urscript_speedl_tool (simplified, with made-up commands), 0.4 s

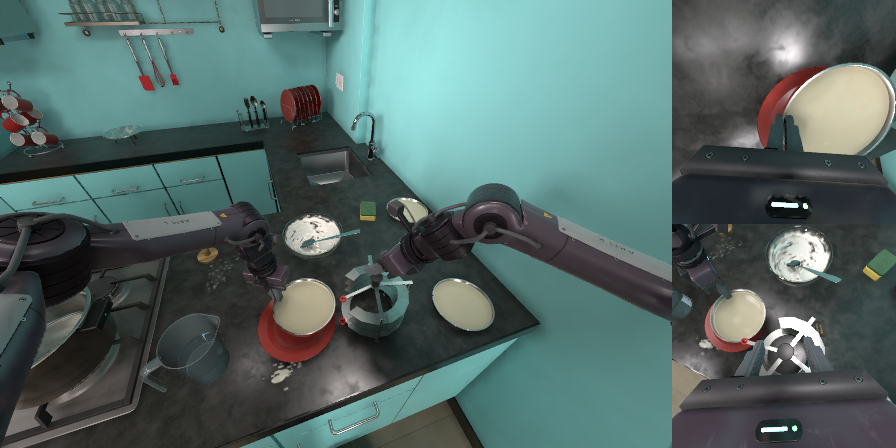R 101 465 385, -42 82 40, 69 0 72, 56. L -166 627 395, 11 99 -3, 96 -12 -27, 3. Base. Head -5 41. Camera 1555, 0 66 75, 100 0 0

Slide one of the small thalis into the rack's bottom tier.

right: speedl(in_tool([0.001, 0.004, 0.001, -0.01, 0.00, 0.03]), a=5)
right: rq_move(126)
left: speedl(in_tool([0.003, 0.007, 0.002, 0.00, 0.00, -0.01]), a=5)
left: rq_move(255)
set_base([0.000, 0.000, 0.000])
set_head([0.00, 0.00])
